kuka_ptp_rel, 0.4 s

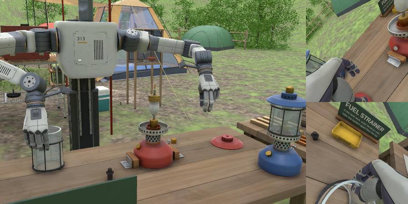R joints 87 60 -109 110 -126 57 -106, 532 -271 103, -16 7 -98, 98 -14 -17, 0, tips 16 42 123, 23 53 125, 5 52 125, -12 45 120, -28 50 110. L joints 56 77 -60 105 75 -52 11, 544 387 186, 0 0 -100, -96 29 0, 59, tips 15 -10 124, 24 -84 125, 6 -84 125, -10 -40 66, -22 -39 60. Torso joints 699. Base. Camera 1548 -340 524, -87 42 -26, 43 90 2

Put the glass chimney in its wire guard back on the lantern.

R: PTP_REL {A1 5.67, A2 -3.81, A3 2.75, A4 1.15, A5 6.97, A6 6.32, A7 -1.70}
R: GRIP(0.4)
R: SET_thumb({thumb_x 2.1, thumb_y 8.4, thumb_z -8.5})
R: SET_index({index_x -0.3, index_y -4.4, index_z -3.7})
R: SET_middle({middle_x 0.3, middle_y -3.6, middle_z -2.3})
L: PTP_REL {A1 -5.33, A2 -0.62, A3 -1.70, A4 -11.83, A5 5.62, A6 8.94, A7 -10.52}
L: GRIP(78.0)
L: SET_thumb({thumb_x 0.0, thumb_y 2.0, thumb_z 0.0})
L: SET_index({index_x 0.0, index_y -1.7, index_z 0.1})
L: SET_middle({middle_x 0.0, middle_y -2.1, middle_z 0.5})
SET_torso({t1 1.5})
